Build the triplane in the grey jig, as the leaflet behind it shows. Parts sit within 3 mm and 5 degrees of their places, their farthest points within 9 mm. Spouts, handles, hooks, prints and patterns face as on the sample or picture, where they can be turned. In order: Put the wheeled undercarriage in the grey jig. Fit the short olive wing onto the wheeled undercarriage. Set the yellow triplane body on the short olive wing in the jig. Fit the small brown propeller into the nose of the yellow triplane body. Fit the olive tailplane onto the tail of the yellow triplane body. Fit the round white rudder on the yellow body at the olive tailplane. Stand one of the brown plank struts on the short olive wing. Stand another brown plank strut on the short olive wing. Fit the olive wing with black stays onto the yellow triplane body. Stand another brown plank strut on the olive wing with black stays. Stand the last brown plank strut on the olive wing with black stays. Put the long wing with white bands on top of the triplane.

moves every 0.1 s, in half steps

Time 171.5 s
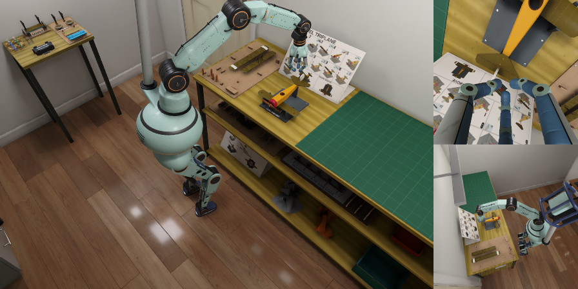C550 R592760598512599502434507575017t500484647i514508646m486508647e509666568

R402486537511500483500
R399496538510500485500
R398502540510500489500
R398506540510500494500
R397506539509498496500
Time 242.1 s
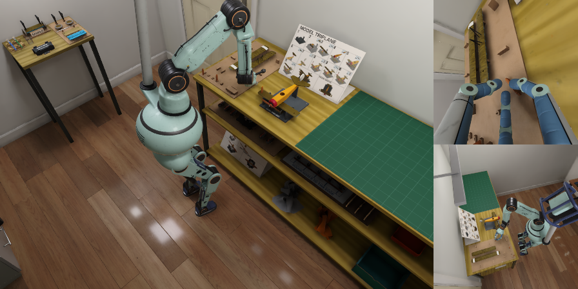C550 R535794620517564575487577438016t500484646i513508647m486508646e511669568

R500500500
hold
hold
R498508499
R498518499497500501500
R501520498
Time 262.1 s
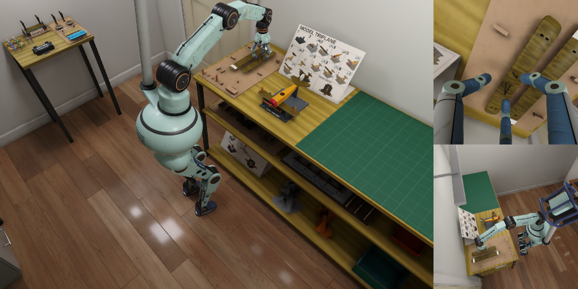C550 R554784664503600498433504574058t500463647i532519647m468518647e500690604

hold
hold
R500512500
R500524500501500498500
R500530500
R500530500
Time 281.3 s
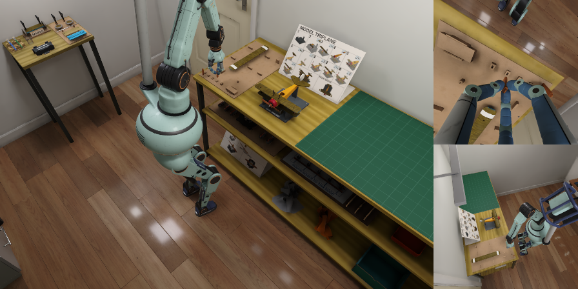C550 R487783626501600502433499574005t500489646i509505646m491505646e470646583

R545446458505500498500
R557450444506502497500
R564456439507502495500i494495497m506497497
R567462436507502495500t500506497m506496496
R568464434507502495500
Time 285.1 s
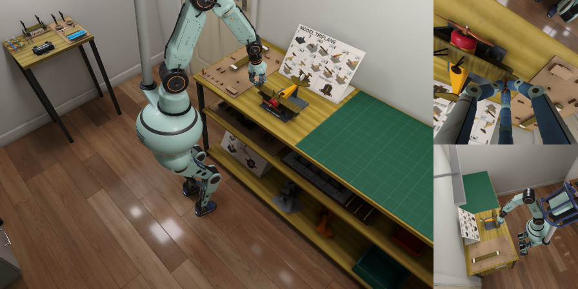C550 R544767579517598513437501577005t500489646i509505646m491505646e479639554

R508502506484500517500
R508502506484500517500
R509502505484500517500
R510502507484500518500
R508502506484500517500
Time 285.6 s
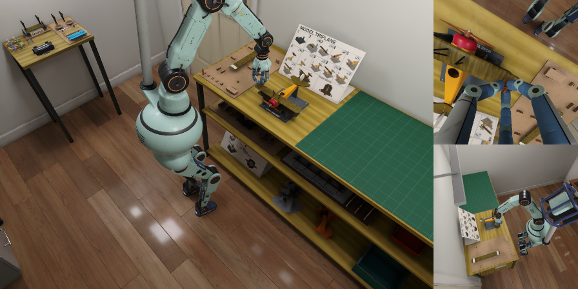C550 R546767580501600498436502577005t500489646i509505646m491505646e486644559

hold
R500500500501500498500m504497498
R498500499
hold
hold
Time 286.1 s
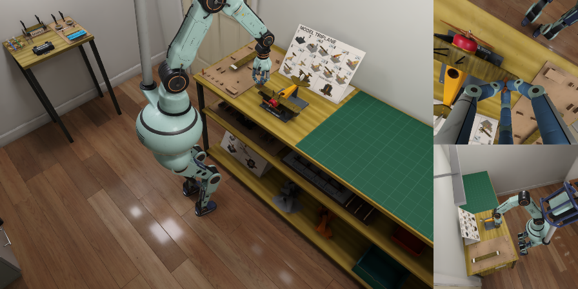C550 R546767580501600497437503577005t500489646i509505646m491505646e487645560

hold
hold
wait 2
Rt500503499i497497499m502498499
Rt500499500i499500500m501500500
Rt500498500i502501500m498501500
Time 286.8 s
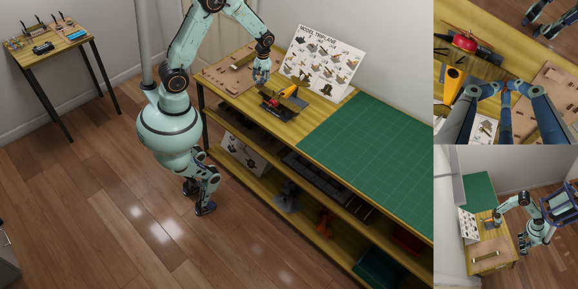C550 R546767580501600497437503577006t500488647i509505647m491506646e487645560

Rt500496500i504502500m496502500
hold
Ri503502500
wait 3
Rt500499500
hold
hold
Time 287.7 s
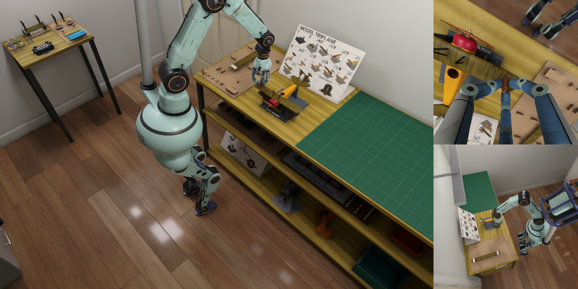C550 R546767580501600497437503577015t500484647i514508647m487508646e487645560

R500484500
R500468500
R494458503501498498500
R485456512503498495500
R466462525505496491500
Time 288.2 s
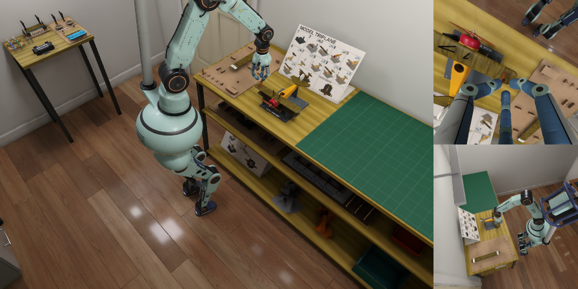C550 R544759582503600499436503577016t500484647i514508647m487508646e481641558

R448474538507494486500
R433488551510492485500
R421496560512490486500
R417504563513488489500
R417510563514488491500
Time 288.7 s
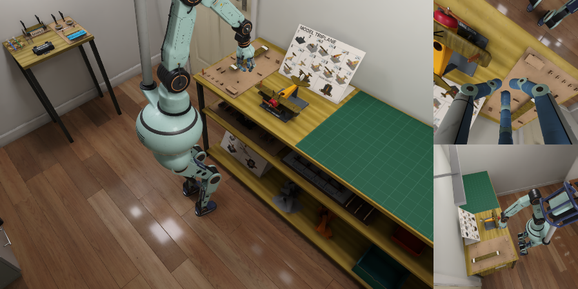C550 R528756594515599507431505572016t500484647i514508647m487508646e465634555

R419514564512490495500
R419516564510490498500
R416518565508488502500
R416520565506488505500
R419522564505488507500
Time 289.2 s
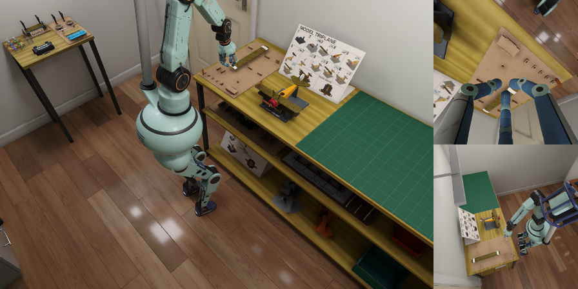C550 R504760613516597518423501564016t500484647i514508647m487508646e460634557

R419524564503488508500
R418526565499490511500
R421530565494490511500
R422532563492488511500
R422536563490488511500
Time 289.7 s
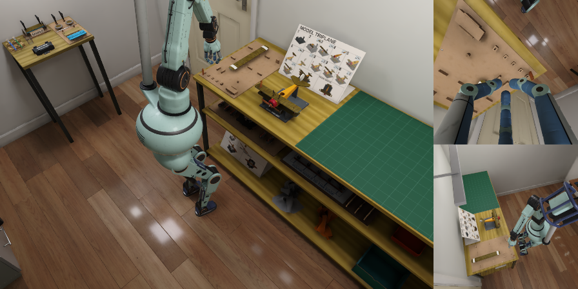C550 R484767629508598517418497557016t500484647i514508647m487508646e461637569

R426542558485490510500
R434548553484492510500
R451552542487494507500
R465552529490494506500
R481544515
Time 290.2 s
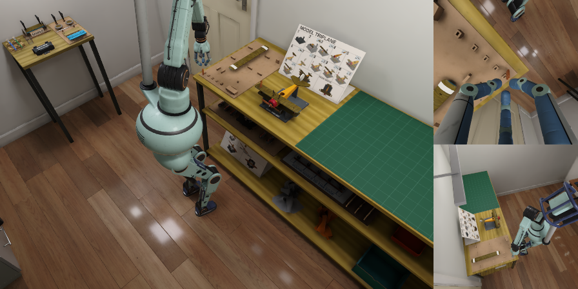C550 R465780642499600503414497551016t500484647i514508647m487508646e461647590

R494532503
R500516500500500500500
hold
hold
R500500500
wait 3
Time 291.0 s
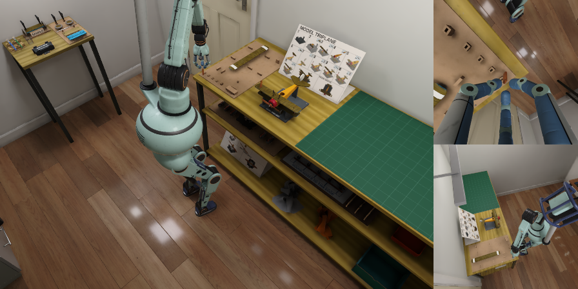C550 R464785643498600502414497550016t500484647i514508647m487508646e461650593

R500510500
R500522500
R500526500
R500528500
R500522500
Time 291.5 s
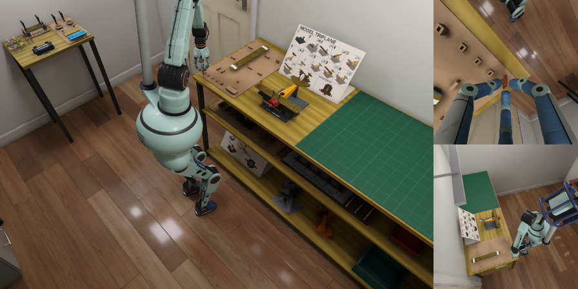C550 R464789643498600502414497550016t500484647i514508647m487508646e462653597

R500516500
hold
hold
R500500500t500506500i495497500m504498500
hold
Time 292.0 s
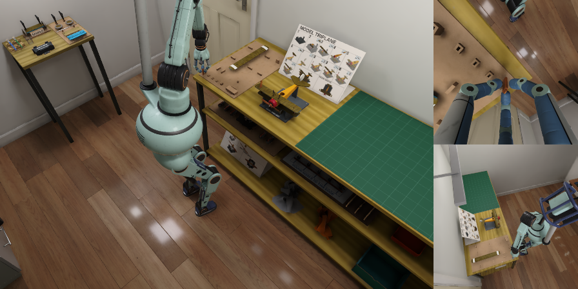C550 R464792643498600502414497550014t500485647i513507647m487507647e462654598

Rt500506500i495497500m504498500
Rt500506500i495497500m504497500
Rt500503498i497498498m503498498
Rt500505496i493496495m507496495
R500502500t500506496i492495494
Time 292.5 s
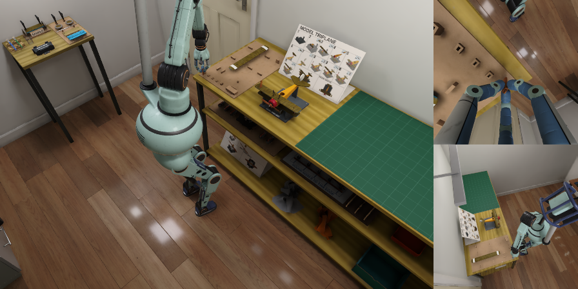C550 R464792643498600502414497550006t500489647i509505647m490506646e462654598

Ri493496496
Rm506496497
hold
hold
R500484500
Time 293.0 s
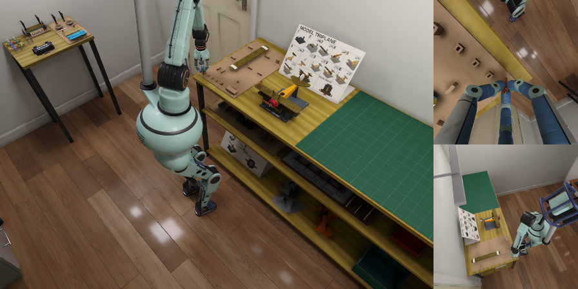C550 R464792643498600502414497550005t500490647i509505646m490506646e462654598

R502468496
R511456488
R522448475498502499500
R538446457498504499500
R553448442499504497500
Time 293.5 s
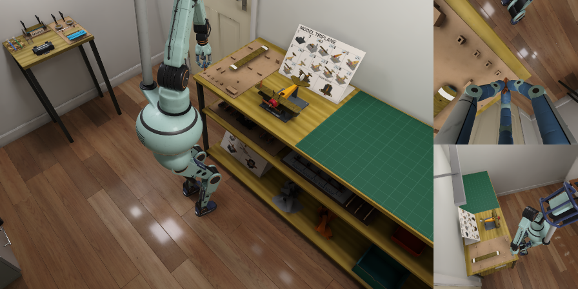C550 R469780637499600502414498551005t500490647i509505646m490506646e462646587

R561452435499504497500
R567456429499504497500
R569462425501506498500
R571464424501506498500
R571468424500506496500
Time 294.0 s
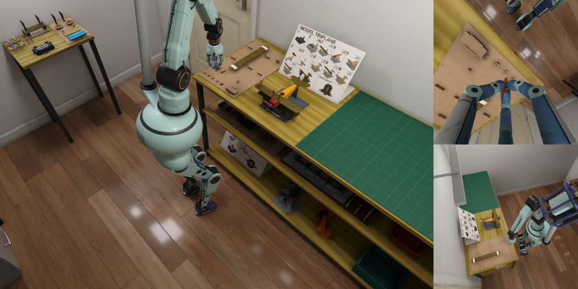C550 R487769618501600503417499555005t500490647i509505646m490506646e464638568

R574470424500506496500
R574472424502506496500
R573476425502506496500
R576478425502506496500
R578478426502506496500
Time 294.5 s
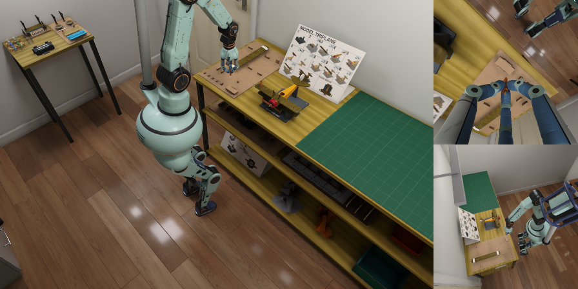C550 R508761598504600506420499560005t500490647i509505646m490506646e463634555

R578478426502504496500i494495496
R578482424503504495500
R578484424503506495500
R578486426503506495500
R579488426505506496500
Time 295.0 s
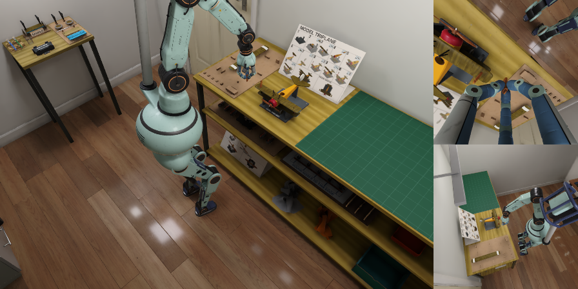C550 R529756577508599510423500563005t500490647i509505646m491506646e465634551

R580488425505506496500
R582490426504506493500
R581494427504506493500
R581496427504508493500
R581498427504508493500
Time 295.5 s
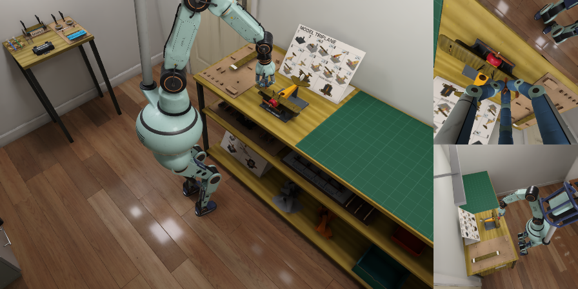C550 R551753557513598514427500568005t500490647i509505646m491506646e476637547

R582504430504506493500
R584508431504506493500
R581516436504506493500
R574524446502506492500
R562534460502504492500
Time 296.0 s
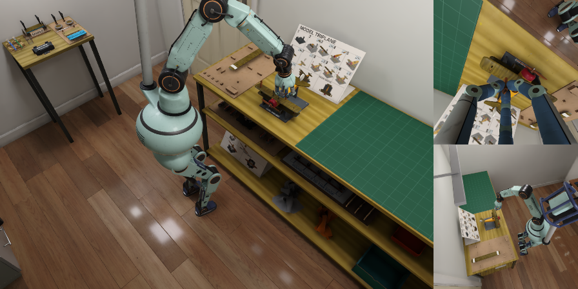C550 R573757539519597517430501572005t500490647i509505646m491506646e492645540

R547538475
R529536493502502496500
R513530500
R505516503
hold
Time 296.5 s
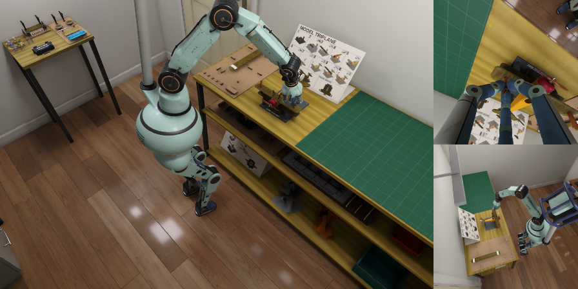C550 R581765536522596518431502573005t500490647i509505646m491506646e500651538

R499500502
hold
hold
hold
hold
R501502498503502499500
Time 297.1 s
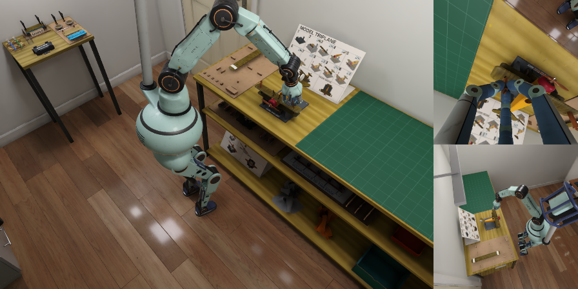C550 R581765536522596518431502573005t500490647i509505646m491506646e500651538

R503504499505506498500
R503506499
R502508501
R501510503
R500510504
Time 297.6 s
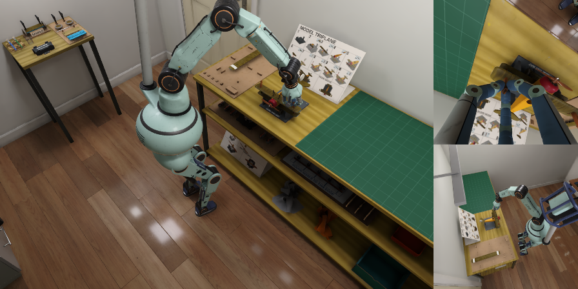C550 R581767537523595519433501575005t500490647i509505646m491506646e501652537

hold
R499502502
hold
hold
hold
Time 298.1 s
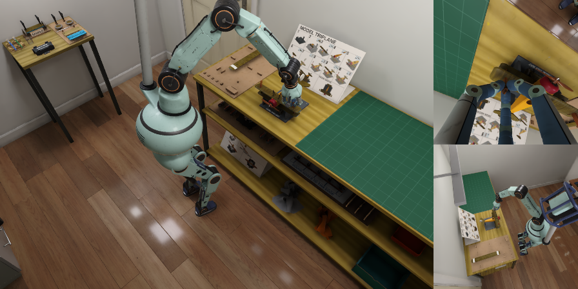C550 R581767537523595519433501575005t500490647i509505646m491506646e501652537

R501502503496500507500
R504502505493502512500
R508500506488502514500
R508500506484500517500
R508500506484500518500
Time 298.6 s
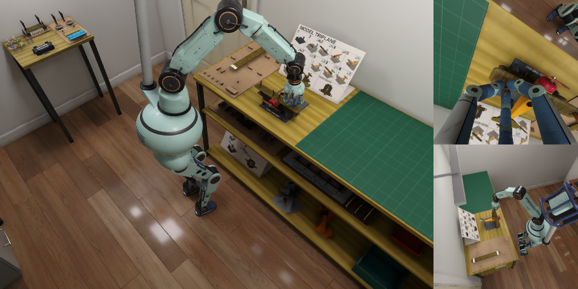C550 R582767538513598512434500575005t500490647i509505646m491506646e504655540

R508502506484500518500
R510502507484500517500
R508502506484500517500
hold
R500500500501500498500
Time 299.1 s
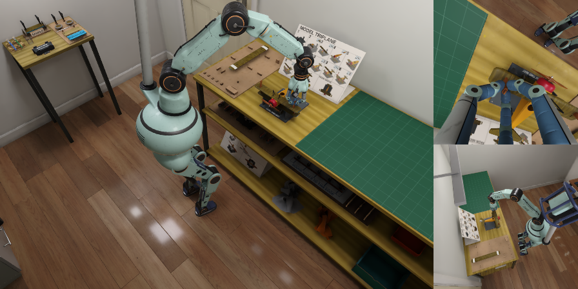C550 R583767539499600499434500575005t500490647i509505646m491506646e509660543

hold
hold
hold
hold
hold
hold
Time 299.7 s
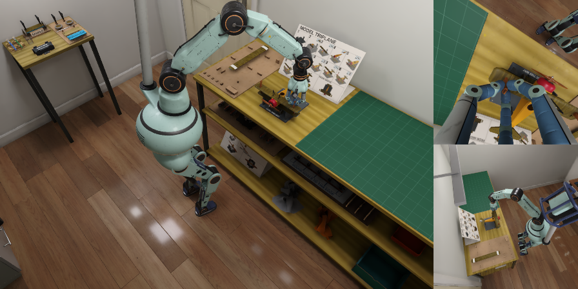C550 R583767539501600500434500575005t500490647i509505646m491506646e509659543

hold
R501500498501498498500i495495497m506495497
R501500498502496496500
hold
hold
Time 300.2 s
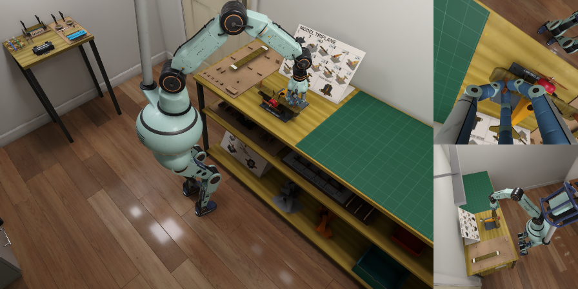C550 R583767539502600501433501574005t500489647i509505646m491505646e508659543

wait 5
Rt500503498i497498498m503498498
Rt500499500i499500500m501500500
Rt500498500i502501500m498501500
Rt500496500i504502500m496502500
Ri504502500m496502500
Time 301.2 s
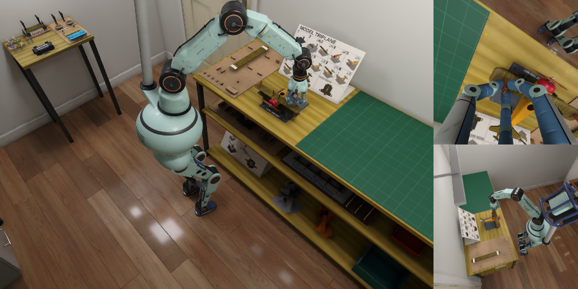C550 R583767539502600501433501574008t500487647i510506647m489506646e508659543

Rt500497500
hold
Ri501501500
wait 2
R500484500
R499468502t500494500i505503500m495503500
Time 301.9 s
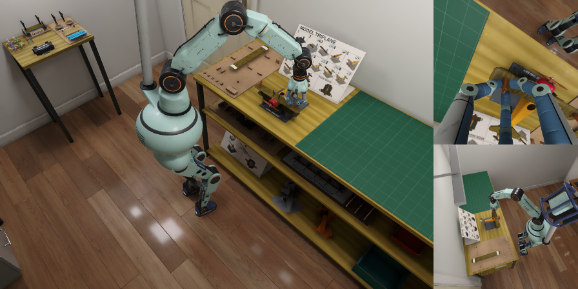C550 R583766539502600501433501574016t500484647i514508647m486508647e508658543

R496458507500506500500t500483500i515509500m485509500
R493456517499512497500t500472500i524514500m476514500
R489464533501520494500m480512500
R485474546502528492500
R484484552504532493500
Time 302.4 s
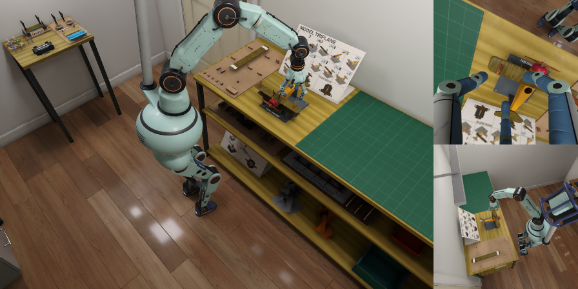C550 R581756546507600501444503583071t500455647i537521647m463522647e501652545

R484488557504536493500
R483494559505538494500
R480496560507538495500
R481498558507536495500
R481500558507536495500
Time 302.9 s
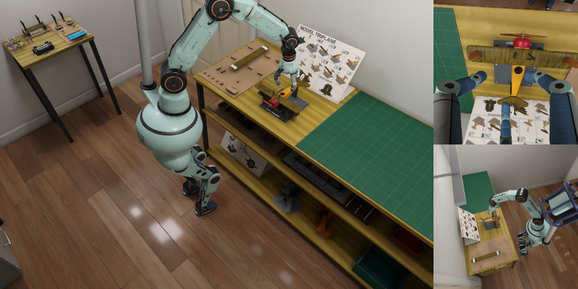C550 R576754562513599503476500597074t500454647i539522647m461523647e494648551

R481504558508538497500
R483504559510538498500
R483504559510536498500
R481506558510536498500
R481508558509538500500
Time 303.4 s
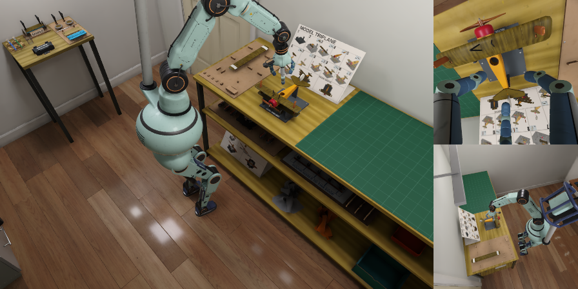C550 R571756578517598506511492599075t500454647i539522647m461523647e490646556

R483506559509538500500
R483508559511538501500
R481508558511536501500
R481510558510536503500
R482510556512536504500
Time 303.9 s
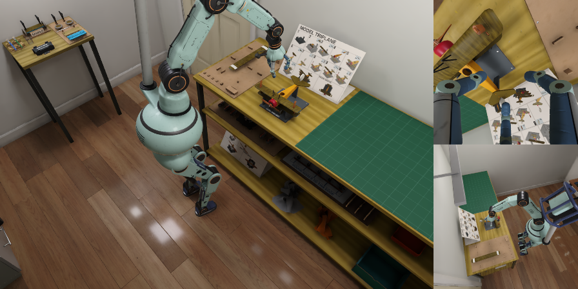C550 R567757592518598509541484590075t500454647i539522647m461523647e489646561

R483510559512538504500
R481510558509538505500
R481510558509536505500
R483510559511536506500
R483512559511538506500
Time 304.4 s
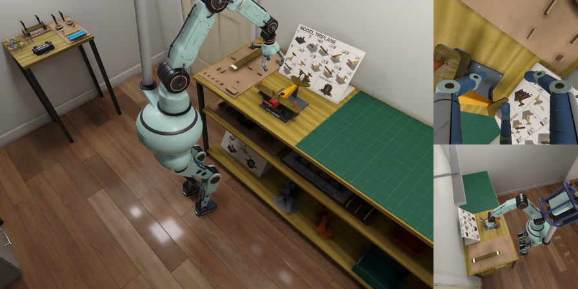C550 R561760610517598512573479566075t500454647i539522647m461523647e489648567

R482512556508536506500
R481512558508536506500
R483514559507538508500
R483514559507538508500
R484514557507536508500
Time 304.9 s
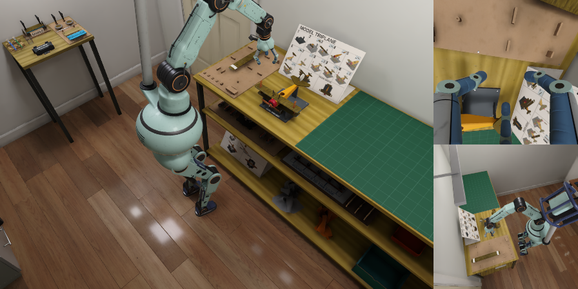C550 R556764626515598513592482535075t500454647i539522647m461523647e490652575

R482514556507536508500
R481514558507538508500
R481516558504538509500
R482518556504536509500
R484518557504536509500
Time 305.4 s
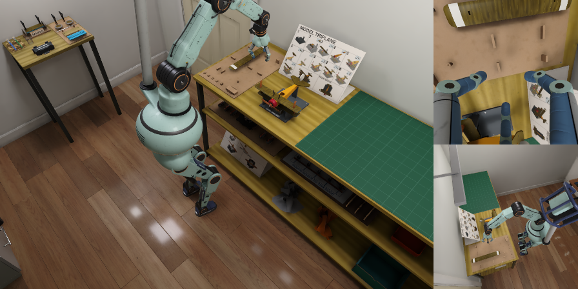C550 R550768641511599513599489500075t500454647i539522647m461523647e492658583

R484516557502536510500
R482518556502538510500
R483520559500538509500
R483522559500536509500
R482524556500536509500
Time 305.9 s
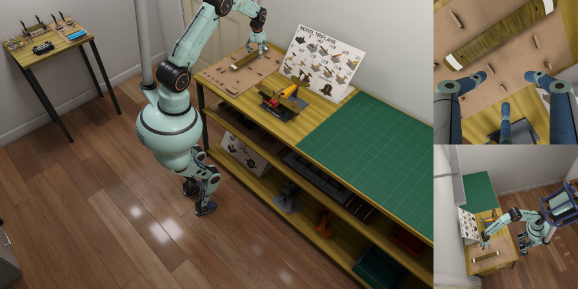C550 R546773657506599511594498466075t500454647i539522647m461523647e493668593

R482526556498538508500
R482526556495538509500
R484530557495536509500
R485536555496534507500
R487544547495532506500
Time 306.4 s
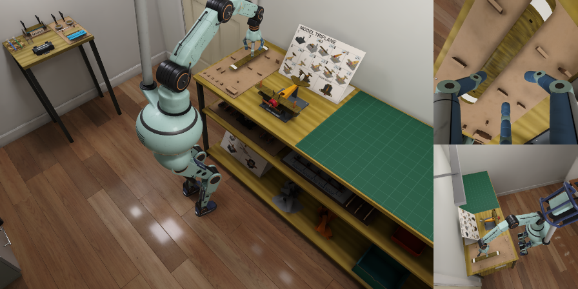C550 R540781672500600506577504436075t500454647i539522647m461523647e494683605

R487548538495526504500
R492544523498514504500
R498534508499506502500
R500518500
hold
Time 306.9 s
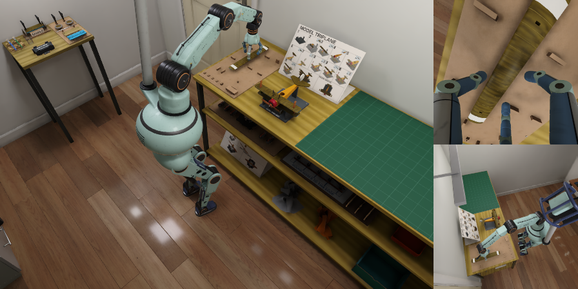C550 R539791677498600503568504426075t500454647i539522647m461523647e495694610

hold
R500500500
hold
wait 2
R499514502
R499528502
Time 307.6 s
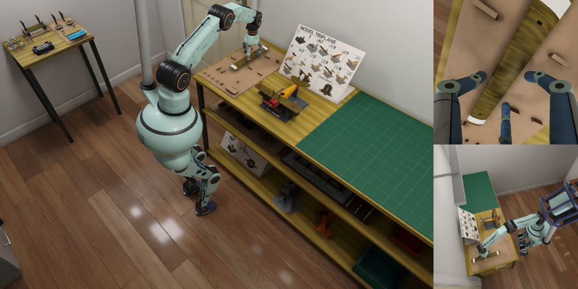C550 R538793677498600503568504427075t500454647i539522647m461523647e495694610

R499530502
R500522500
R500512500
hold
R500500500
Rt500506500i495497500m505497500
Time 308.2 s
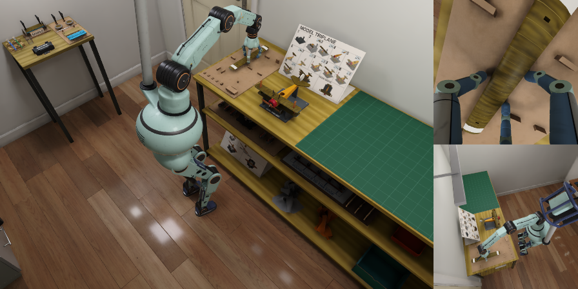C550 R538797678498600503568504427074t500455647i539522647m461523647e495697611

Rt500502500i498499500m502499500
Rt500504499i495497499m505497499
Rt500506500i496498500m504497500
Rt500505500i496498500m504497500
Rt500499500i500500501m504498500
Ri501500500m504497500
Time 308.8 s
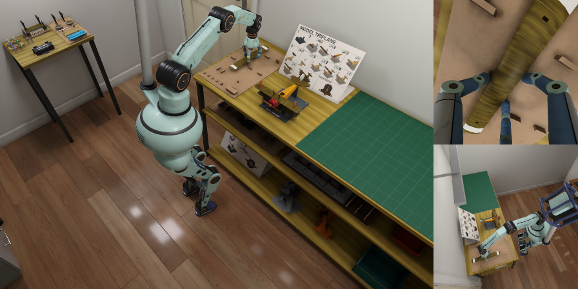C550 R538797678498600503568504427063t500460647i534520647m466520647e495697611

Rt500504499i497498499m502498499
Rt500508499i495497499m502498499
Rt500507499m501499499
Rt500505499i497497499m501498499
Ri498496499m502497499
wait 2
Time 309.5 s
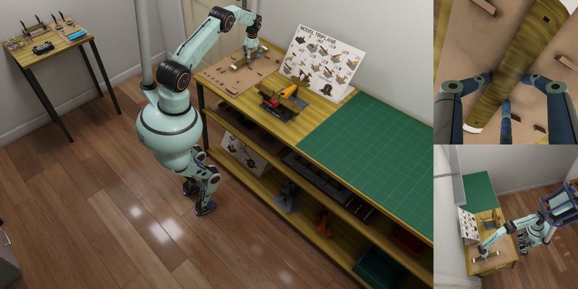C550 R538797678498600503568504427060t500461647i532520646m468519646e495697611

R500496500
R500490500
R500486500i499496500m501497500
R500486500
R500490500
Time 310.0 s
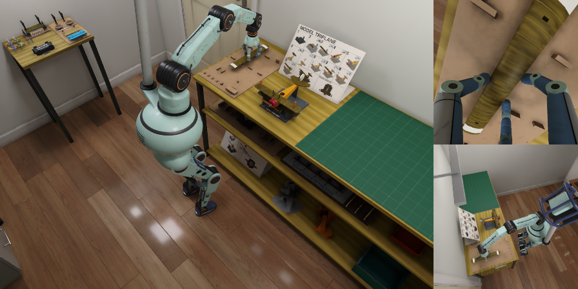C550 R538795677498600503568504427060t500461647i532519646m469519646e495696610

R500492500
hold
hold
Rm500496500
hold
hold
